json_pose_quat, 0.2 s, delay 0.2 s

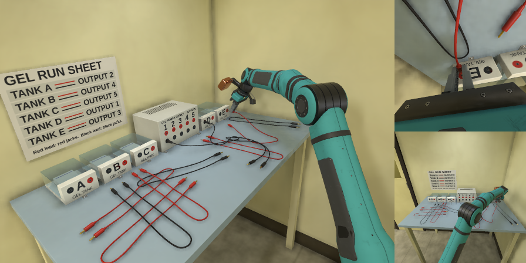R 735 -737 53, 50 -11 -86, 21 98 0, 11. Camera 258 506 505, 46 -80 -40, -88 -47 -7
{"arm": {"position": [0.735, -0.737, 0.053], "rotation": [0.264, 0.101, 0.959, -0.027], "gripper": 0.011}}

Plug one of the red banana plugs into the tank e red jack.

{"arm": {"position": [0.756, -0.743, 0.053], "gripper": 0.000}}
